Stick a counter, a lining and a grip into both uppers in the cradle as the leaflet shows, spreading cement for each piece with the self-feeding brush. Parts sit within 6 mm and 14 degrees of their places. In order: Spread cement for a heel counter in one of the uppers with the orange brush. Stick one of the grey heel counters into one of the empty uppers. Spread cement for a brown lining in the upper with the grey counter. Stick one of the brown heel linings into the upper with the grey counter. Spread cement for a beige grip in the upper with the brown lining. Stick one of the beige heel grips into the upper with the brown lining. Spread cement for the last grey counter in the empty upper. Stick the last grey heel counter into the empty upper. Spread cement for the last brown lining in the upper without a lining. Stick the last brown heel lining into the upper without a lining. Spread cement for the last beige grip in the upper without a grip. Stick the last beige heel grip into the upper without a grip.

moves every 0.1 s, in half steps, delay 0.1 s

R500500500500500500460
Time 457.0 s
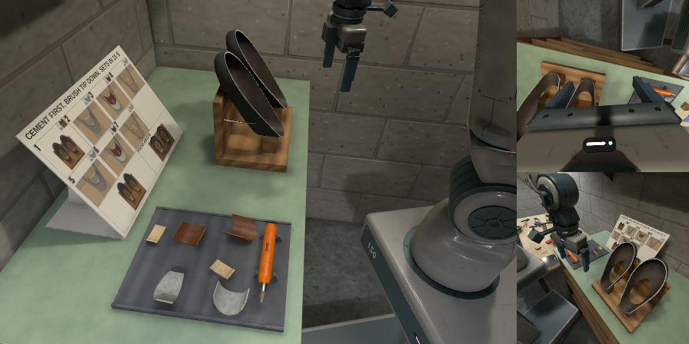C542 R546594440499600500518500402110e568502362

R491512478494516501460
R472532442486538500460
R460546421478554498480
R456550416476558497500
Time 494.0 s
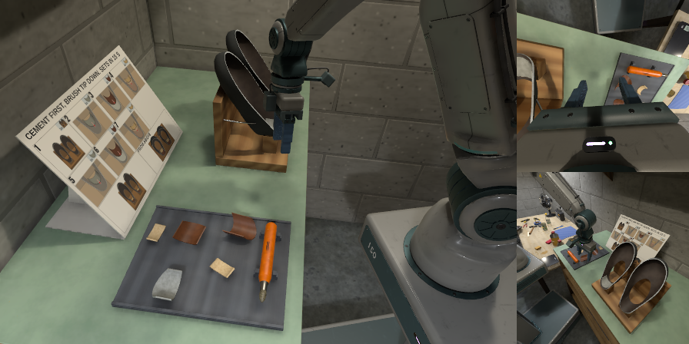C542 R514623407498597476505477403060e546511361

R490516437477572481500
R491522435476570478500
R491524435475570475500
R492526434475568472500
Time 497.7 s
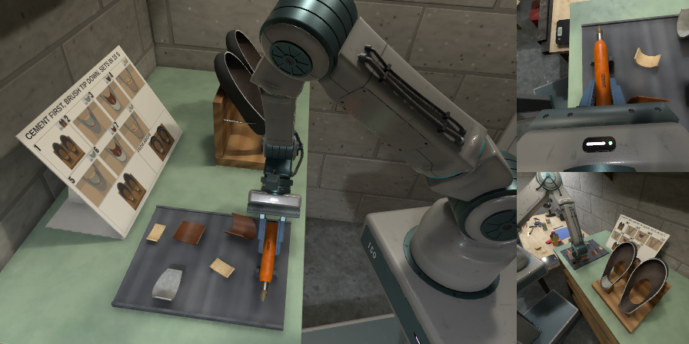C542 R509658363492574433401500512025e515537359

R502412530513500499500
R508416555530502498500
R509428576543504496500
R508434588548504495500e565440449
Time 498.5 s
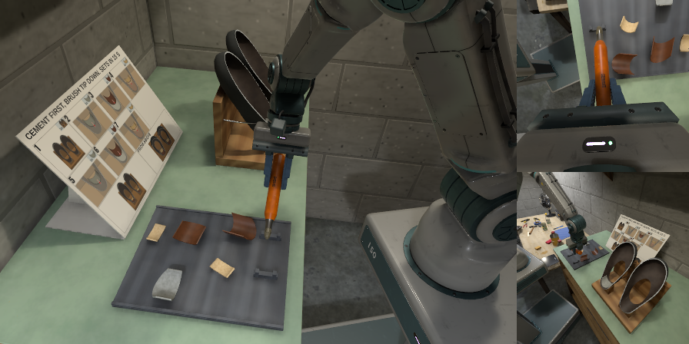C542 R512629388493596473401497515025e539513344

R510442601550504496500
R512446605550504496500
R513450607550504499500
R514454610550504499500e482512472
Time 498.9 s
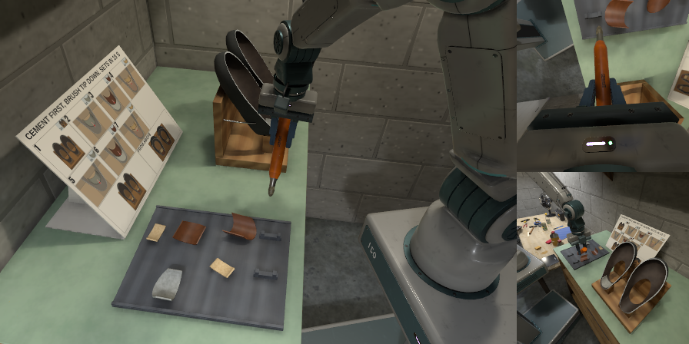C542 R514617410495600508402493517025e545510338

R514458613552504497500
R514462613552502497500
R516466614550502499500
R519468616548504499500
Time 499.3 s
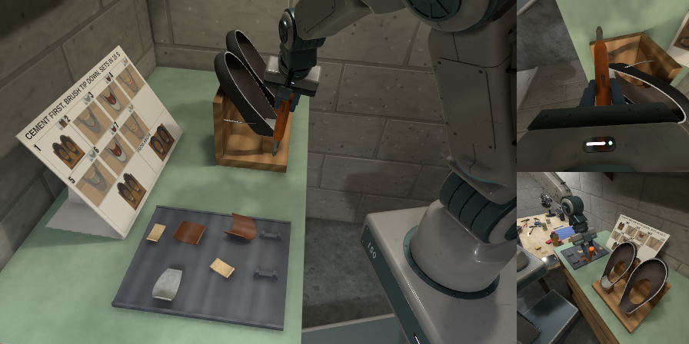C542 R518607436496589546402487516025e539513335

R516476602543504499500
R511482576534502498500
R508488548522500499500
R505494527512500500500
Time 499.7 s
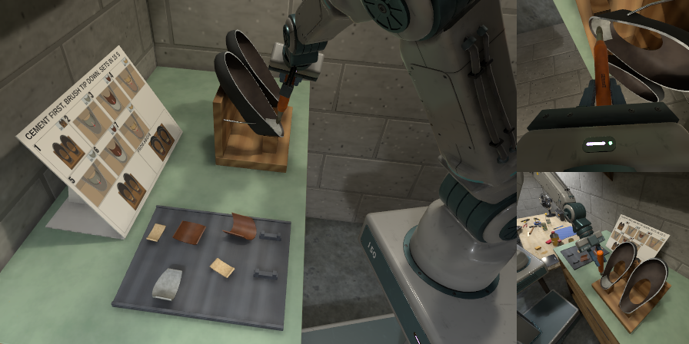C542 R521602455498573569403483515025e534517339

R501498513507500500500
R500498504
R499498502
hold
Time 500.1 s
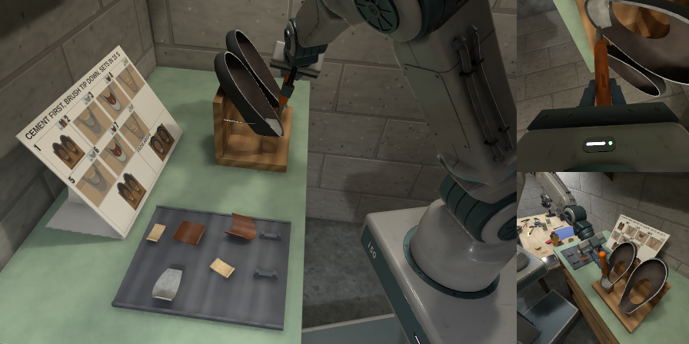C542 R521602457498570572403483514025e533517340

hold
hold
R486524510
R473548521
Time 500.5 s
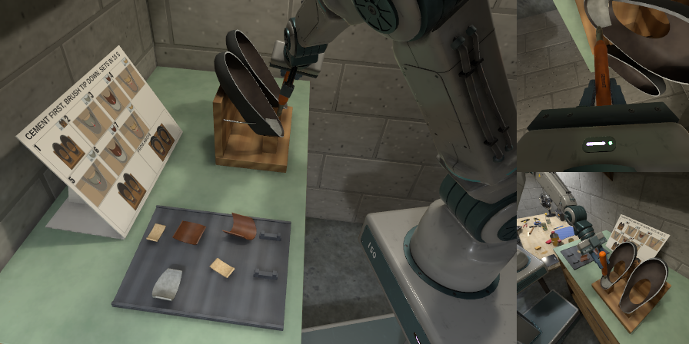C542 R521602458498570572403483514025e532518342

R469554523
R475542517
R486530510
R495522508
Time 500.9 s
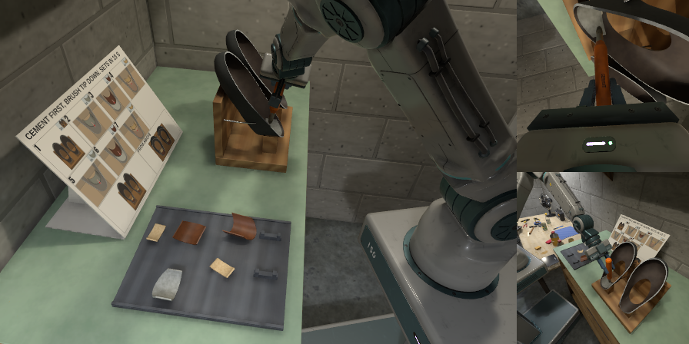C542 R515612462498570572403483514025e526523348

R508512503
R521502497
R525500497
R525500497
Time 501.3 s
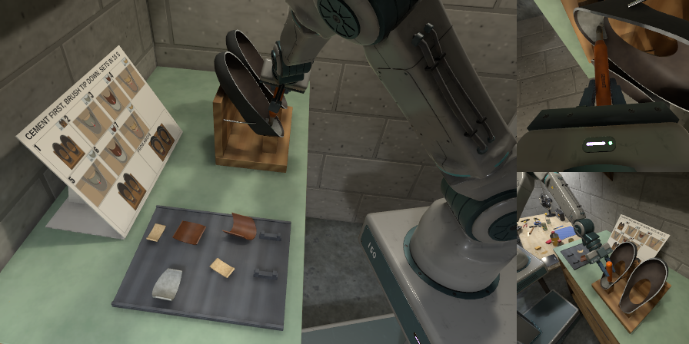C542 R517614462498569572403482514025e528521351

R525498497
R527500495
R518502490
R507504485
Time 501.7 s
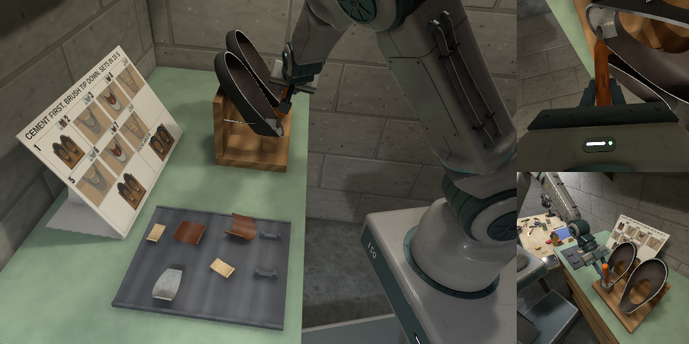C542 R523614462498569572403482514025e532518352

R500504481
R498502485
R491502492
R479502499
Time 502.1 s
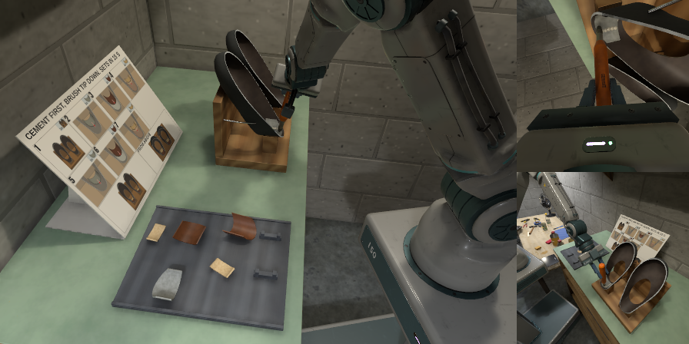C542 R523615458498569572403482514025e531518349

R472500504
R472500504
R472500504
R474500500
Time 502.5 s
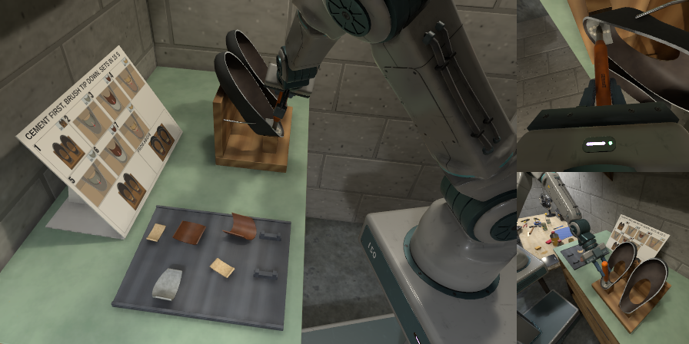C542 R518615459498570572403483514025e528521348

R482498496
R491498487
R496494483
R501494484
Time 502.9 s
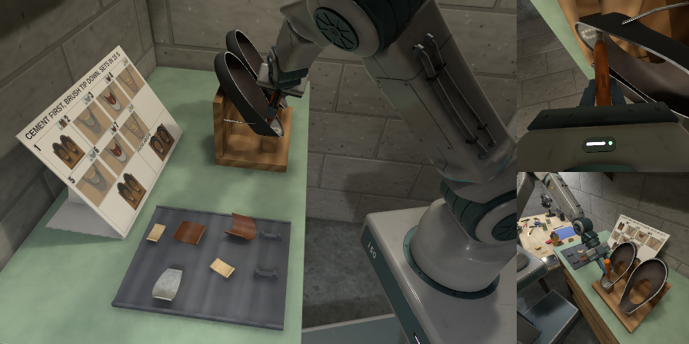C542 R514615458498570572403483514025e525524345

R509496489
R520498494
R525500497
R525500497
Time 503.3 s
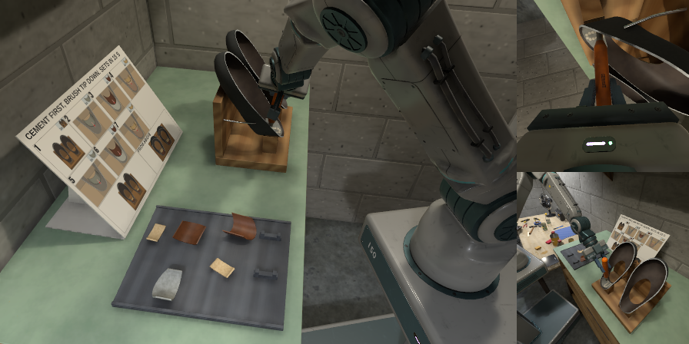C542 R516614455498569572403483514025e527522343

R525500497
R524498496
R515498498
R506494501
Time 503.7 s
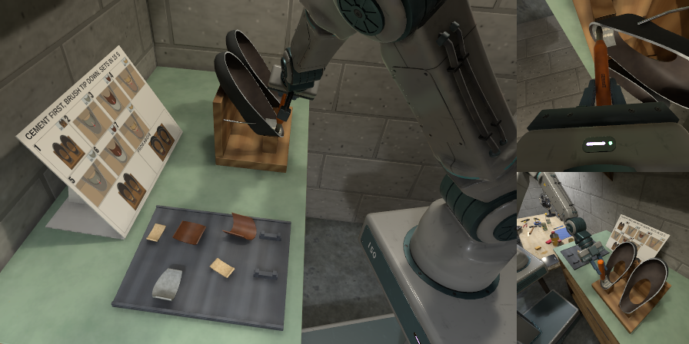C542 R522614454498570572403482514025e531518345

R507484504
R510474506
R508480505
hold
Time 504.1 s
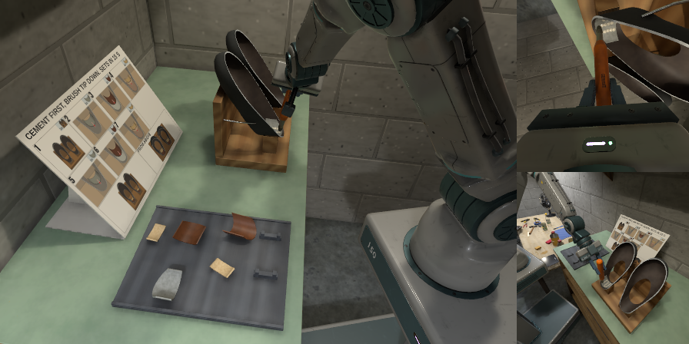C542 R523611455498570572402483514025e533517344

hold
R502500501
R502494497498500499500
R500470474491500499500
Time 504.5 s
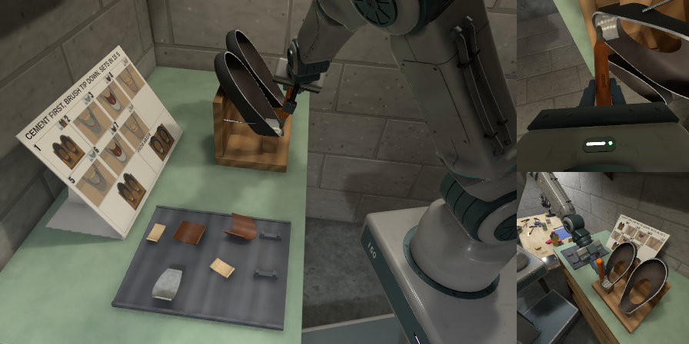C542 R524610456498570572403483514025e533517344

R494450446483498501500
R487470416468498501500
R478508399457498501500
R473530393452496501500
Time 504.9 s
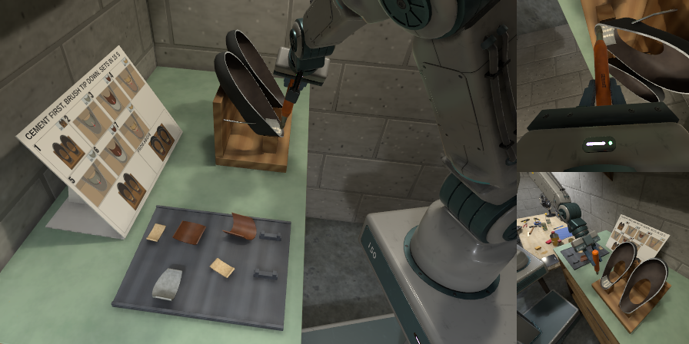C542 R522604442497581559402485515025e540513333

R475536390451496500500e524488489
R478540389452496501500
R476546391452496501500
R480552393450496501500
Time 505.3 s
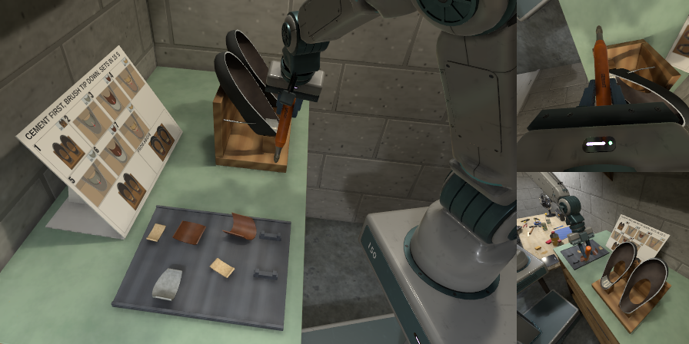C542 R517611422495595532402489517025e544511331

R483556395448496500500
R485558396447496502500
R487560397446496504500e468514544
R487562400447496505500
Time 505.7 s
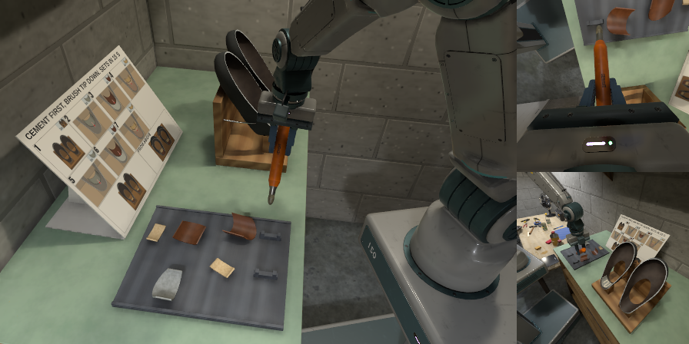C542 R513624397494599492401495516025e542511340

R487566404448496503500
R489566405448496503500
R490564406450496504500
R491566409450498504500e429566550
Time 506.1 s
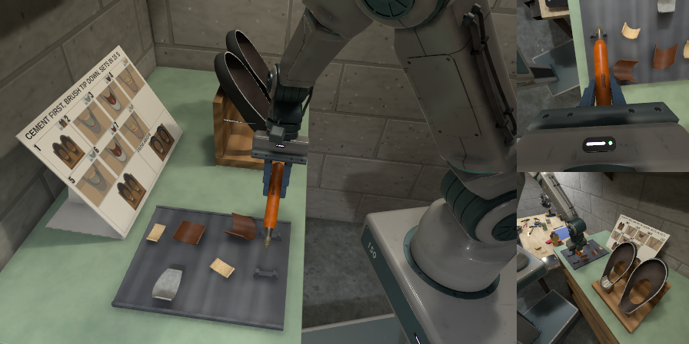C542 R510635380493592460401499514025e533517347

R492568419452498505500e425578552
R494568446469498504500e438572542
R498564473487500501500e456558524
R503550488e470542514
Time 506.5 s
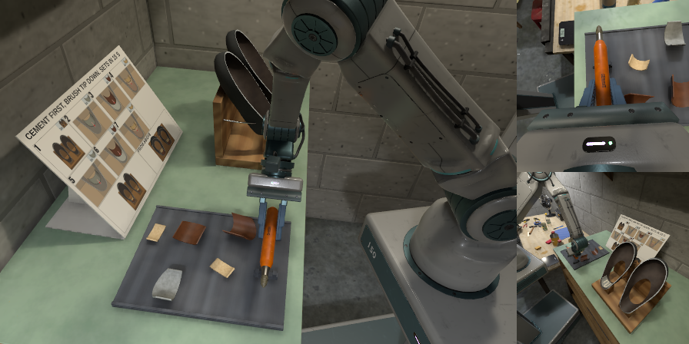C542 R508649364492575435401500512025e519531356

R502534497
R500520500
R500512500
hold
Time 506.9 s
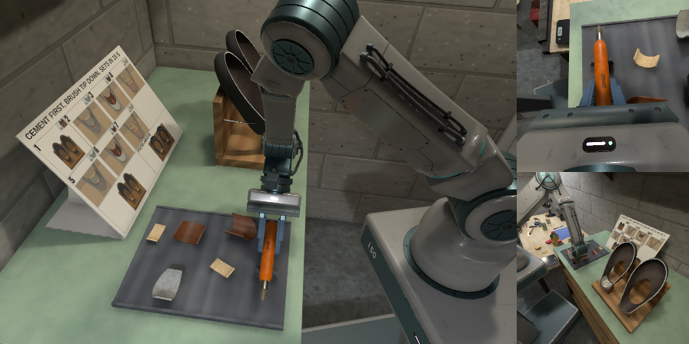C542 R509658363492574434401500512025e514538359

hold
R500502500500500500540
R500502500500500500540
R500502500500500500540
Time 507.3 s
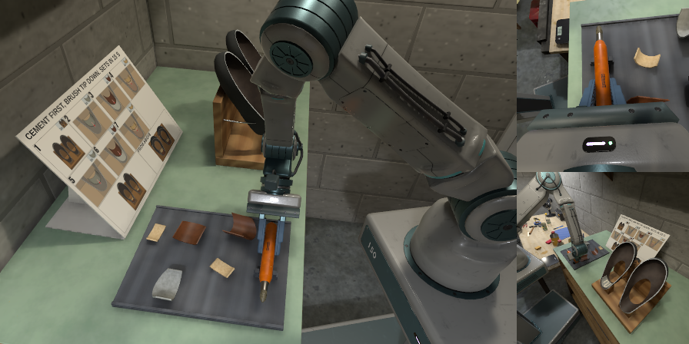C542 R509658363492574434401500512042e514538359

R500500500500500500512
hold
hold
R496476502
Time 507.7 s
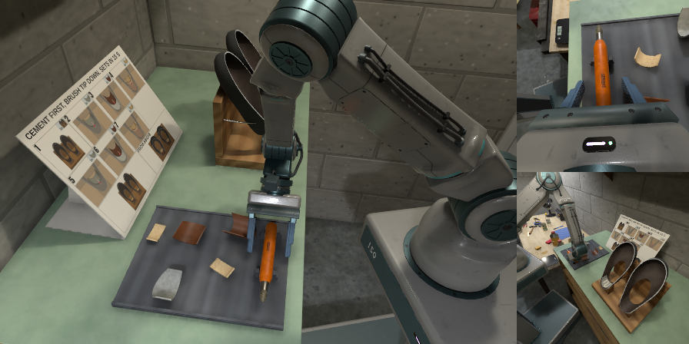C542 R509658363492574434401500512070e514538359

R489436503
R477424507509488508500
R461446513524466522500
R443472519535450531500
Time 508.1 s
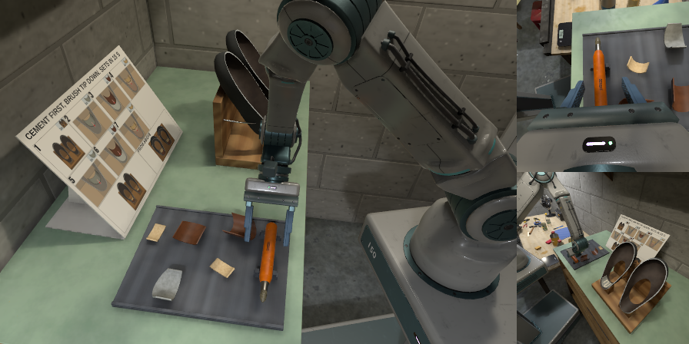C542 R506648363492576435400497509070e520530355

R434484522538444533500
R429492524539440529500e509490456
R426496524539438524500e497502456
R426502524538438522500
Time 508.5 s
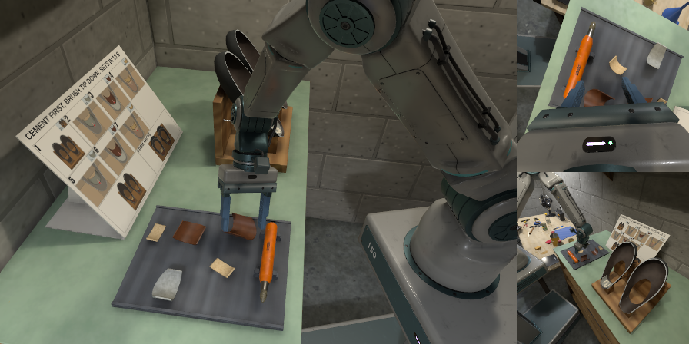C542 R491643369496591458411478461070e524524344

R430506525536436518500
R433508524536434513500
R431512523537434509500
R438512520533442504500
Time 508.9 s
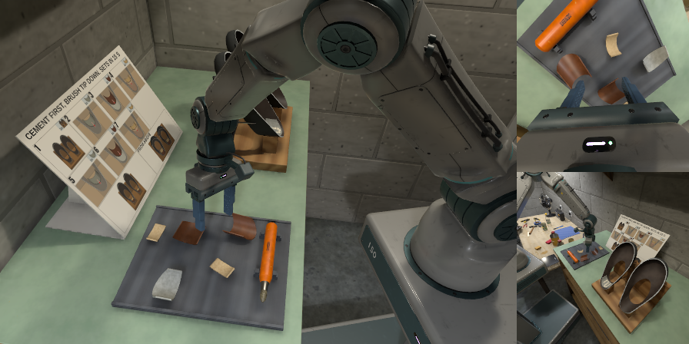C542 R476644374498599483443485419070e521528337

R454508516525456502500
R471504512516472501500
R484502507507484500500
R491502504504492500500
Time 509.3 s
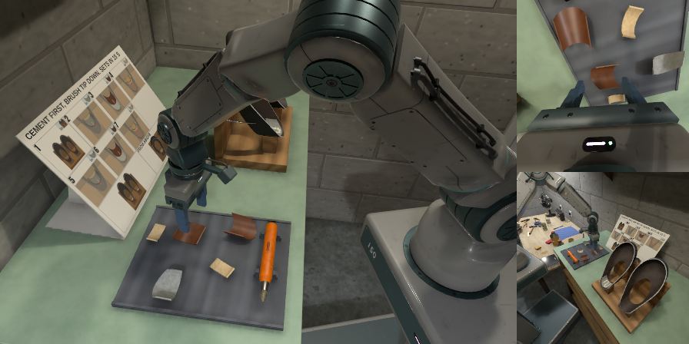C542 R467646377500600498468498405070e518532334

hold
hold
hold
hold
